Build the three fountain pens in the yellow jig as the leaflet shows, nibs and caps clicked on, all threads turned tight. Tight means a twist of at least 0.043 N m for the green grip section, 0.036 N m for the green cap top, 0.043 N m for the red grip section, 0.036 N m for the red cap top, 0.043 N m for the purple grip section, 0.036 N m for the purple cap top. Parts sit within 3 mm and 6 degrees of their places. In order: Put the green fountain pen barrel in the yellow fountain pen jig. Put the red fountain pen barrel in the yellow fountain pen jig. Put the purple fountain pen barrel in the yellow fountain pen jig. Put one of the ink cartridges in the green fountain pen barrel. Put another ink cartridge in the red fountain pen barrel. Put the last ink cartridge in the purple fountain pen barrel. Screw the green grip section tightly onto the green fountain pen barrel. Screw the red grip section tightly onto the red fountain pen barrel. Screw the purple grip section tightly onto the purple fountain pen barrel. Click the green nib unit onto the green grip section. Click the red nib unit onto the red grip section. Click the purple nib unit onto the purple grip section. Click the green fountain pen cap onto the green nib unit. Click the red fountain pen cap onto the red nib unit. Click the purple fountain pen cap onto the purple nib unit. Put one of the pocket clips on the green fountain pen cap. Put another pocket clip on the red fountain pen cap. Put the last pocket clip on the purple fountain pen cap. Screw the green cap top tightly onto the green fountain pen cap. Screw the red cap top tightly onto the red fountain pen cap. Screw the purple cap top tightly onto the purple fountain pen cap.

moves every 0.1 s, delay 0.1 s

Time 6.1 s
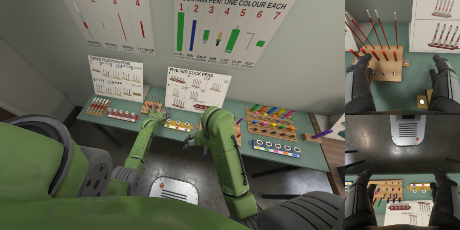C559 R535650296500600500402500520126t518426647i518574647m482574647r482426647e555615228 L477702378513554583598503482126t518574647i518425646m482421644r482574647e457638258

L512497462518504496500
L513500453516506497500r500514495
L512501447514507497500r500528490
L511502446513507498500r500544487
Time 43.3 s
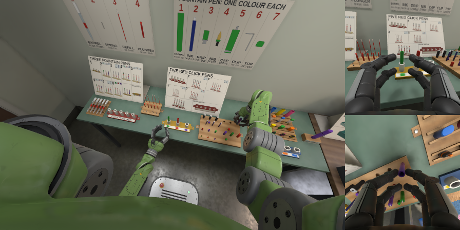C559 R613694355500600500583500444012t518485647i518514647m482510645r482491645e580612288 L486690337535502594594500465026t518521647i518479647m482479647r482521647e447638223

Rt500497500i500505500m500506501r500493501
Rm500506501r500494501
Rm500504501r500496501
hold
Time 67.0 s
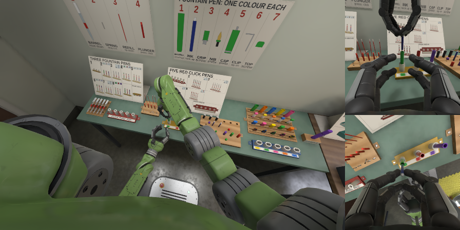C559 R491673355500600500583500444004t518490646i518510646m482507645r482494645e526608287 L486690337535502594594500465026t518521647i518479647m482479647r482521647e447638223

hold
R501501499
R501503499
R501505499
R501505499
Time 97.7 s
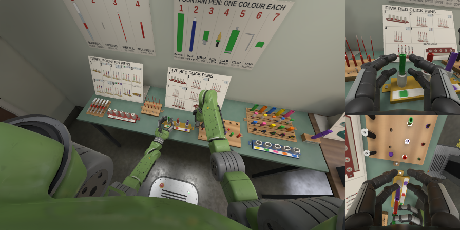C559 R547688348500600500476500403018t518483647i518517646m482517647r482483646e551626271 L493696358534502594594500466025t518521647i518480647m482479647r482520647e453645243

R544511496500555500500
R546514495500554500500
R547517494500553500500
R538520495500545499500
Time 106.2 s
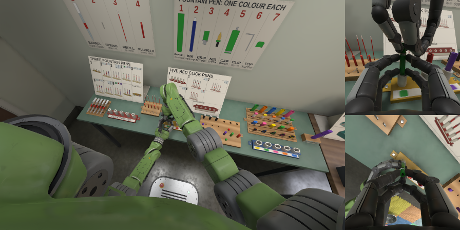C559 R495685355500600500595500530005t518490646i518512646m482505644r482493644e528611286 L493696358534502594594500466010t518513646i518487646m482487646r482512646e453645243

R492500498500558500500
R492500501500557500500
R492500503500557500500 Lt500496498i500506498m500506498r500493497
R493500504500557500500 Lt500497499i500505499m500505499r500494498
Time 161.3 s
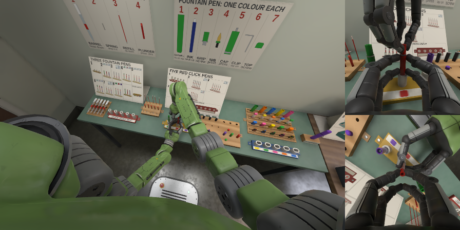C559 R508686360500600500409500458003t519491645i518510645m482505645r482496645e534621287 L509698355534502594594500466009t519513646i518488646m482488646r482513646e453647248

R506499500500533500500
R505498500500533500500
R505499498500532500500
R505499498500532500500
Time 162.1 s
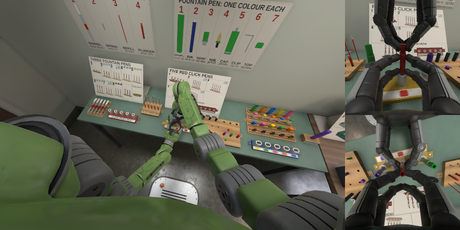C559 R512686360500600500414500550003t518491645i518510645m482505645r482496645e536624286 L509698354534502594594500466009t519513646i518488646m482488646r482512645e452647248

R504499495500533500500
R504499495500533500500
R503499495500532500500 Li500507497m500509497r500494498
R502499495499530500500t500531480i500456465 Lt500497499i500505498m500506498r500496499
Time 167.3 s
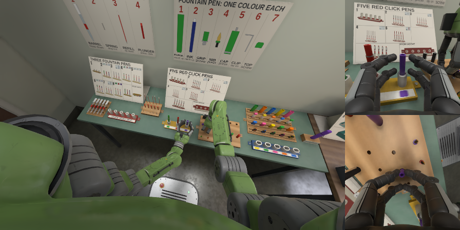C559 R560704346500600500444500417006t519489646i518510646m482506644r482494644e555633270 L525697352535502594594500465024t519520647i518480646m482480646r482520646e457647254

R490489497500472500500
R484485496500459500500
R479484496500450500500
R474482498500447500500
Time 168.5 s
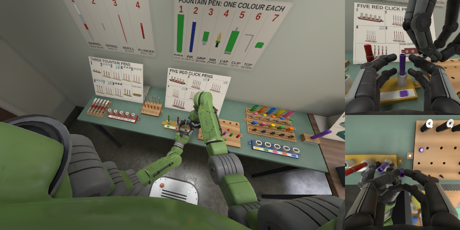C559 R535686346500600500600500501006t519489646i518510646m482506644r482494644e547624270 L525697352535502594594500465024t519520647i518480646m482480646r482520646e457647254

R482487508500446500500
R488492507500448501500e495485510 Le500501500
R494497506500455501500
R498500503500473500500
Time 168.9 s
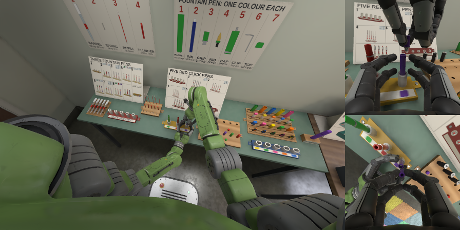C559 R529682349500600500577500563006t519489646i518510646m482506644r482494644e545619273 L525697352535502594594500465024t519520647i518480646m482480646r482520646e458647254

R499502500500490500500
hold
hold
hold
R500502500 L500500499t500498500i500502500m500502500r500498500
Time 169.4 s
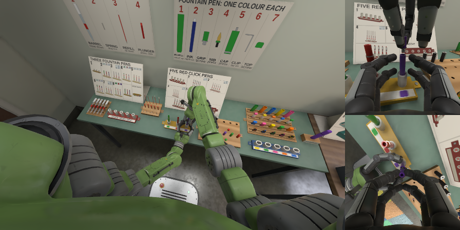C559 R529683350500600500566500575006t519489646i518510646m482506644r482494644e545618274 L525697352535502594594500465024t519520647i518480646m482480646r482520646e457647254

R500504501t500509496i500490496 L500500499500499500500t500495498i500507498m500507498r500493498
R500506500 Lt500499500i500501500m500502500r500498500
R500507499 Lt500496499i500505498m500506498r500494498
R500505499 Lt500497501i500502501m500502501r500498501
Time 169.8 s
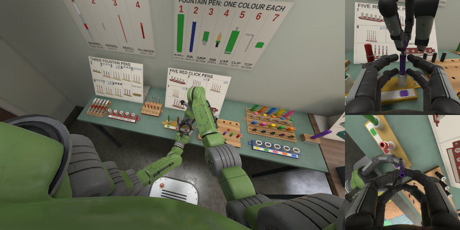C559 R529685350500600499566501575006t519489646i518511646m482506644r482494644e545618275 L525697352534502594594500466018t519517646i518483646m482484646r482517646e458647254

Lm500503501r500500501
Lt500497501i500502501m500497501r500503501
Lt500496500i500504500
Lt500499499i500501499m500503499r500497499
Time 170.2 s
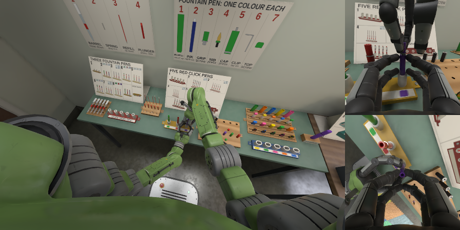C559 R529686350500600500566500575005t519489646i518511646m482506644r482494644e545619275 L525697352534502594594500466012t519514647i518486646m482484646r482517646e458647255

Lt500497498i500505498m500508498r500493498
Lr500493498
Li500504499m500504499r500496499
Lt500496499i500504499m500504499
Lt500495498i500506498m500505498r500496499
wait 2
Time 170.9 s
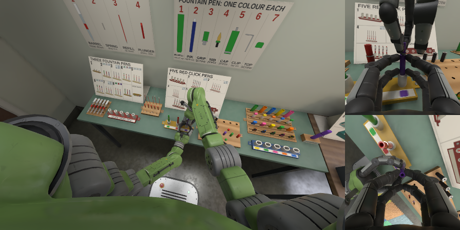C559 R529686350500600500566500575005t519489646i518511646m482506644r482494644e545619275 L525697352534502594594500466010t519513646i518487646m482487646r482513646e458647255

R497500497501523500500i500488495m500492497r500508497
R494500495501546500500
R492500495500556500500m500492496 Lm500505498r500495498
R492500497500557500500i500487495r500509496 Lt500495498i500507497m500506498r500494498
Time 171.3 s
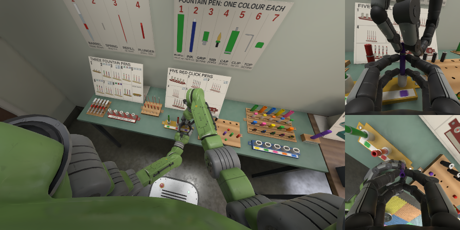C559 R527686349500600500592500540005t519489646i518511646m482506644r482494644e544620274 L525697352534502594594500466010t519513646i518487646m482487646r482513646e458647255

R491500499500556500500 Lt500496499i500506498m500505499r500496499
R491500500500556500500
R492500502500557500500 Lm500505498r500496499
R493500504500557500500 Lt500495498i500508497m500507497r500494498
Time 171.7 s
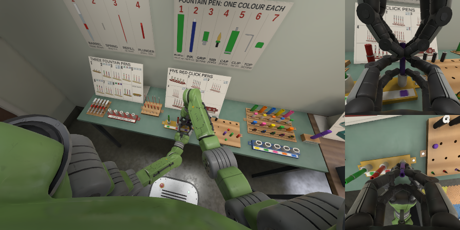C559 R523686349500600500591500459005t519489646i518511646m482506644r482495644e543623274 L525697352534502594594500466010t519513646i518487646m482488646r482513646e458647255

R494500506500556500500 Lt500494498i500509497r500493498
R495500506500556501500 Lt500495498i500508497m500506498r500494498
R497500507500556501500 Lt500495498i500509497m500507498r500493498
R498500508500556500500 Li500509496m500508497r500493497
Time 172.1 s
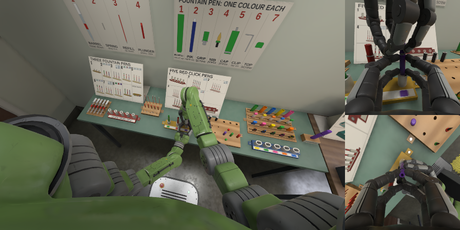C559 R521686352500600500531500405005t519489646i518511646m482506644r482495644e542624277 L525697352534502594594500466009t519512646i518487646m482488646r482513646e458647255

R500500508500556500500
R502499508501557500500 Lt500495498
R504499507501557500500
R506500506500557500500
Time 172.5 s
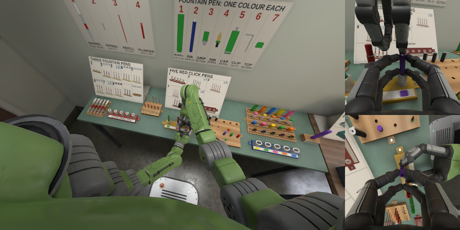C559 R521686356500600500450500413005t519489646i518511646m482506644r482495644e541625281 L525697352534502594594500466009t519512646i518487646m482488646r482513646e458647255

R507500505500556501500
R508499504500557500500
R509499501500556500500
R509500500501556500500
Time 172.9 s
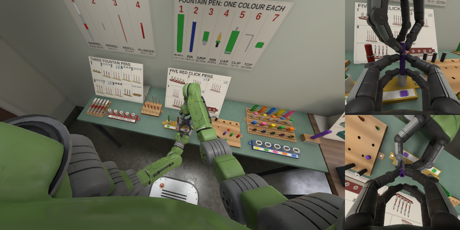C559 R524686358500600499402500479005t519489646i518511646m482506644r482495644e542625283 L525697352534502594594500466009t519512646i518487646m482488646r482513645e458647255

R509500498501557500500
R508499496500557500500
R507500494500556500500 Lt500496498i500507497m500506497r500495498
R506500493500556500500 Lt500497499i500506498m500505498r500497499
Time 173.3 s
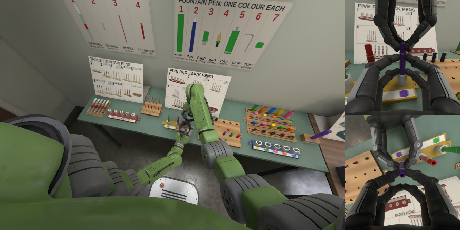C559 R528686357500600500425500567005t519489646i518511646m482506644r482495644e544628281 L525697352534502594594500466009t519512646i518487646m482488646r482513646e458647254

R505499492500556500500 Lt500496499i500507498m500506498r500495499
R503499491500557500500 Lt500495498i500508497m500507497r500494498
R501499491500556500500 Lt500494498m500508497r500493498
R500500491500552500500t500507497i500490496m500494497r500506497
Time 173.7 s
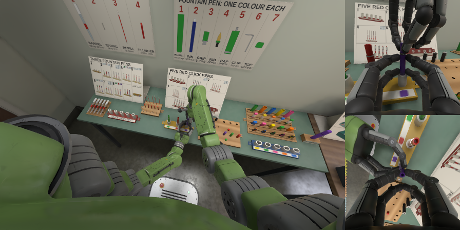C559 R530686353500600500499500600005t519489646i518511646m482506644r482495644e545631278 L525697352534502594594500466009t519512646i518488646m482488646r482513646e458647254

R500500494500535500500t500502499i500497499m500498499r500502499 Li500509497
R500499497500514500500t500499500i500501500m500501500r500499500
R500499499500503500500t500499500i500501500m500501500r500499500
R500500500500496500500t500498500i500502500m500502500r500498500 Li500507497m500507498r500494498
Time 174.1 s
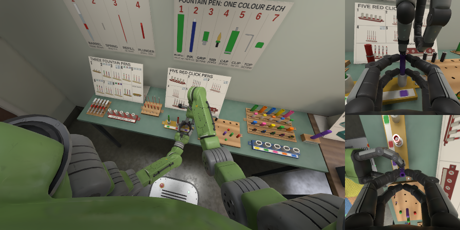C559 R530686352500600500530500595009t519488646i518513647m482508644r482493644e545632277 L525697352534502594594500466009t519513646i518488646m482488646r482513646e458647255

R500500503500476500500t500498500i500502500m500502500r500498500 Li500508496m500508497r500493497
R501499506500455500500t500497500i500503500m500503500r500497500
R500499508500445500500t500498500i500503499m500504500r500495500 Li500508497
R498499508500443500500t500498500i500503499m500505501r500493501
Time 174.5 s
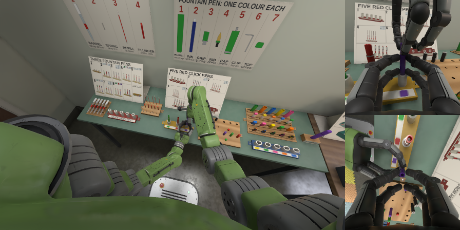C559 R530686355500600500476500597015t519485646i518515646m482511644r482490644e544630279 L525697352534502594594500466009t519513646i518488645m482488646r482513646e458647255

R496499507500442500500t500498501i500502500m500505502r500494502
R494499506500442500500m500504502r500495502
R493498505500443500500m500503501
R492499502500443500500
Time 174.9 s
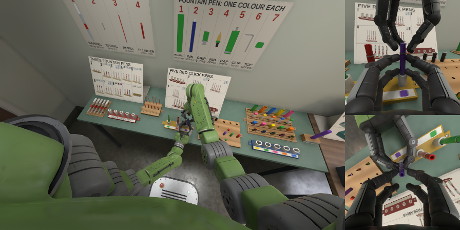C559 R527686357500600500411500546019t519483647i518517646m482516646r482484646e543627282 L525697352534502594594500466009t519512646i518488646m482488646r482513646e458647254

R491499501500443500500
R491499499500442500500r500499500
R492499497500443500500
R492499496500442500500
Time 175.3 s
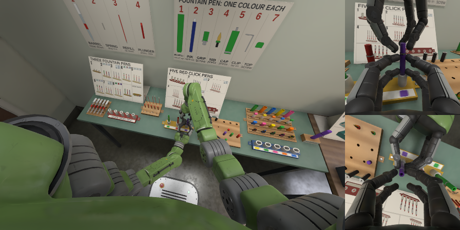C559 R524686358500600500404500474019t519483647i518517646m482517646r482483647e542626283 L525697351534502594594500466009t519512646i518488646m482488646r482513646e458647254

R493499494500443500500e498494496 Le500500501
R494499493500443500500
R496500491500442500500
R497499491500443501500
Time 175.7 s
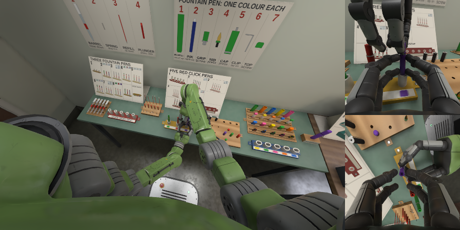C559 R521686355501600500466500406019t519483647i518517646m482517646r482482647e541624280 L525697352534502594594500466009t519512646i518488646m482488646r482513646e458647254

R499499490500443500500
R501499490500443500500
R503500491500442500500
R504499492500442500500
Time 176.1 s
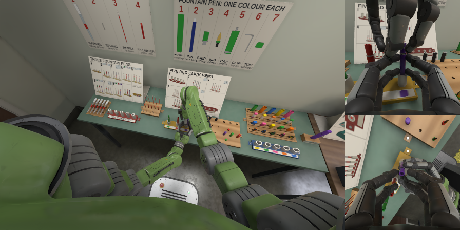C559 R521685351500600500548500412019t519483647i518517646m482517646r482482647e542624277 L525697352534502594594500466009t519512646i518488646m482488646r482513646e458647255

R506499493500443500500
R508500494500443500500
R508500495500443500500
R509499497500443500500
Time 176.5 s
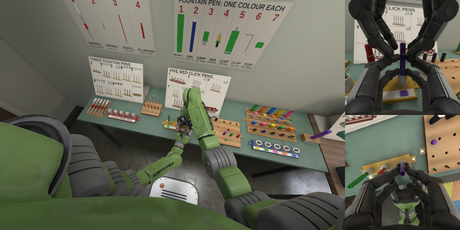C559 R524685349500600500597500478019t519483647i518517646m482517646r482482647e543623274 L525697352534502594594500466009t519512646i518488646m482488646r482513646e458647255

R509499499500442500500
R508499501500446500500
R505499501500465500500
R503499500500485500500
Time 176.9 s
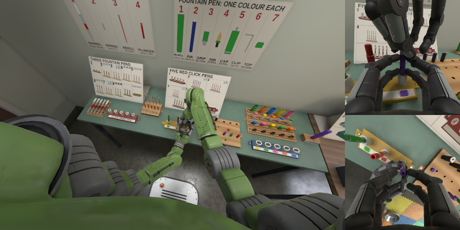C559 R527685349500600500588500548019t519483647i518517646m482517646r482482647e544621274 L525697352534502594594500466009t519512646i518488646m482488646r482513646e458647255

R501499500
hold
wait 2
Rt500505500i500496500m500496500r500505500
R500500499500501499500
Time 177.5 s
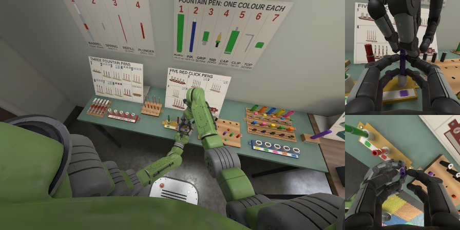C559 R528685350500600500586500550017t519484647i518517646m482516646r482483647e545620274 L525697352534502594594500466009t519512646i518488646m482488646r482513646e458647255

Rt500506500i500495500m500496500r500505500
R500500499500501500500i500495500m500496500r500504500
Rt500503499i500496499m500497499r500504499
R500499499500504500500t500506497i500492496m500492497r500509496
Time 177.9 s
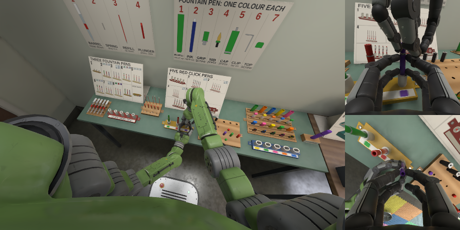C559 R528685349500600500587500549008t519489647i518512647m482511646r482489646e544620274 L525697352534502594594500466009t519513646i518488646m482488646r482513646e458647255

R497499498500524500500t500510495i500487494m500488494r500513494
R493499498500545500500i500487494m500489495
R491499499500555500500t500510495i500486494m500491496r500509496
R491499500500557500500t500510496
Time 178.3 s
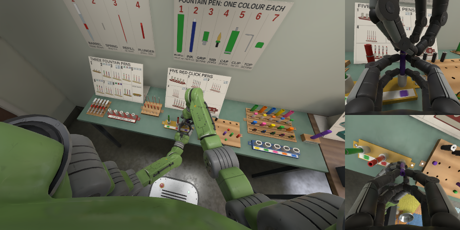C559 R525685349500600499600500497005t519490646i518511646m482507644r482495644e543622274 L525697352534502594594500466009t519513646i518488646m482488646r482513646e458647255

R492499502501557500500
R492499504501557500500
R493499505500557500500
R495499506500558500500
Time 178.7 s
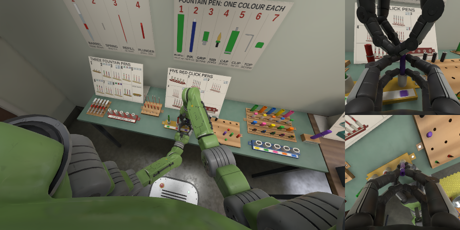C559 R522685350500600500572500430005t519490646i518511646m482507644r482495644e542624275 L525697352534502594594500466009t519513646i518488646m482488646r482513646e458647255

R497499507500558500500
R498499507500557500500
R500499508500557500500
R502499508500557500500
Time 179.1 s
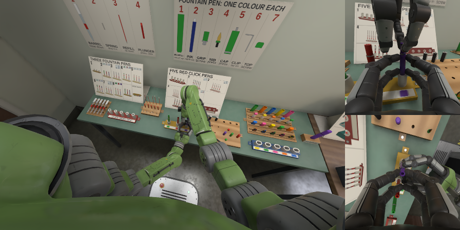C559 R521685354500600499484499401005t519490646i518511646m482507644r482495644e541624280 L525697351534502594594500466009t519513646i518488646m482488646r482513646e458647254

R504499507500557500500
R505499506500558500500
R507499504500558500500
R508499503500557500500
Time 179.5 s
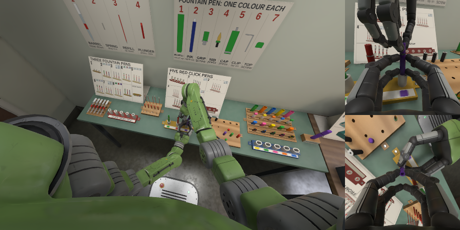C559 R523685357499600499415499447005t519490646i518511646m482507644r482495644e542625282 L525697351534502594594500466009t519512646i518488646m482488646r482513646e458647254

R508499501500557499500
R509500500500557499500
R509500498501557500500
R508499496501558500500
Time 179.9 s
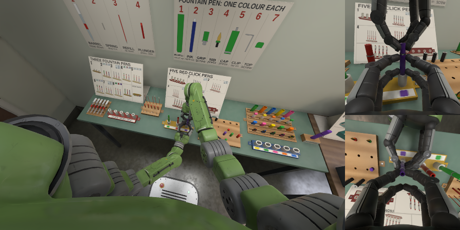C559 R527686358500600500404500528005t519490646i518511646m482507644r482495644e543627282 L525697351534502594594500466009t519512646i518488646m482488646r482513646e458647254

R507499494500558500500
R506499493500557500500
R505500492500557500500
R503499491500558500500
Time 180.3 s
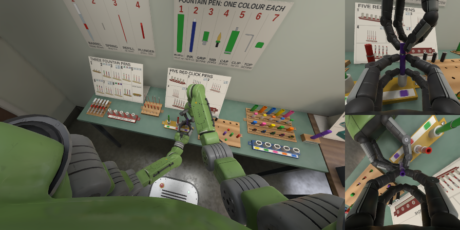C559 R530686355500600500458500591005t519490646i518511646m482507644r482495644e544630280 L525697351534502594594500466009t519512646i518488646m482488646r482513646e457647254

R501499490500557500500
R500500491500553500500t500508497i500490496m500493498r500506498
R499499494500535501500t500503499i500496499m500498499r500502499
R500499497500515500500t500499500i500501500m500501500r500499500
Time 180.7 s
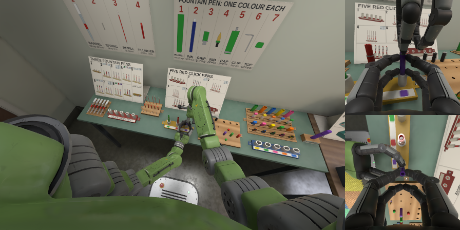C559 R530686352500600500527500596006t519489647i518512646m482507644r482494644e545632277 L525697352534502594594500466009t519512646i518488646m482488646r482513646e458647255

Rt500499500
R500500500500496500500t500498500i500501500m500502500r500498500
R500500503500476500500t500498500i500502500m500502500r500498500
R501499506500455500500t500495499i500505499m500505500r500494500
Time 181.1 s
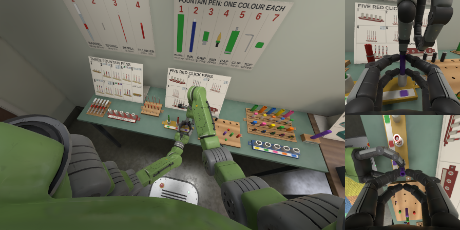C559 R530686353500600500516500599011t519487647i518514646m482509644r482492644e545632278 L525697352534502594594500466009t519512646i518488646m482488646r482513646e458647255

R500499508500445500500t500496500i500504500m500506501r500493501
R498500508500443500500t500497500i500502500m500506502r500493502
R496499507500442500500r500495502
R494499506500442500500m500503501
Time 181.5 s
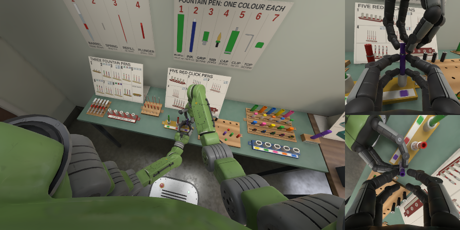C559 R529686356500600500447500585018t519483647i518517646m482515646r482485646e544630280 L525697352534502594594500466009t519512646i518488646m482488646r482513646e458647254

R493499504500443501500r500498501
R492499503500443501500
R491499501501443500500
R491499499501443500500e496492501 Le500500501
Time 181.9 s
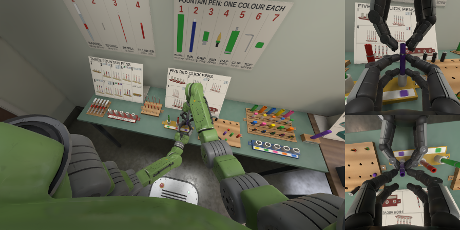C559 R526685358500600500400500506018t519483647i518517646m482517646r482483647e542627282 L525697351534502594594500466009t519512646i518488646m482488646r482513646e458647254

R492500497500442500500
R492500496500443500500
R493500494500443500500
R494499493500442500500
